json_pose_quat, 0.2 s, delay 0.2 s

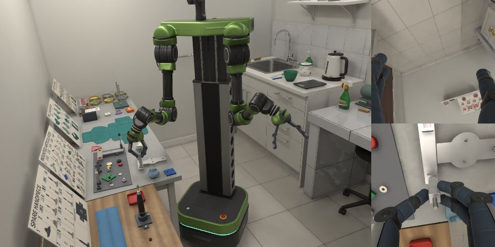R 519 -214 896, -3 3 -100, -65 76 4, 10, tips 0 -13 145, 12 15 146, -12 14 146. L 389 562 1030, 41 46 -79, -38 87 31, 126, tips 0 75 145, 12 -74 147, -12 -74 147. Base. Camera 1716 696 1705, -82 -41 -40, -42 90 -8
{"right": {"position": [0.519, -0.214, 0.896], "rotation": [0.007, 0.347, -0.938, -0.019], "gripper": 0.010, "thumb": [0.000, -0.013, 0.145], "index": [0.012, 0.015, 0.146], "middle": [-0.012, 0.014, 0.146]}, "left": {"position": [0.389, 0.562, 1.030], "rotation": [0.252, -0.150, 0.934, 0.204], "gripper": 0.126, "thumb": [0.000, 0.075, 0.145], "index": [0.012, -0.074, 0.147], "middle": [-0.012, -0.074, 0.147]}, "base": [0.000, 0.000, 0.000]}

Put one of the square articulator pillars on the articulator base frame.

{"right": {"position": [0.519, -0.215, 0.886], "rotation": [0.007, 0.347, -0.937, -0.022], "gripper": 0.000, "thumb": [0.000, -0.002, 0.140], "index": [0.012, 0.006, 0.143], "middle": [-0.012, 0.006, 0.143]}}
